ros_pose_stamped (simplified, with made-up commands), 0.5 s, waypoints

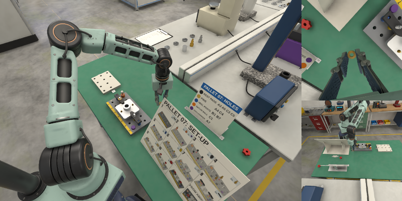R 510 -59 991, 1 0 -100, -55 83 0, 23. Base. Camera 11 -274 1655, 56 31 -77, 47 -88 -2
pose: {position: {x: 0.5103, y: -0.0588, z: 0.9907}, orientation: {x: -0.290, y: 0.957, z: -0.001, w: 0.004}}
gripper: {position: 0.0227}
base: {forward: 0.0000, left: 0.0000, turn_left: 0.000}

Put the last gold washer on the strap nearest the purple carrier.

pose: {position: {x: 0.4185, y: 0.0425, z: 0.9936}, orientation: {x: -0.543, y: 0.840, z: 0.001, w: 0.003}}
gripper: {position: 0.0000}
base: {forward: 0.0001, left: 0.0002, turn_left: 0.000}
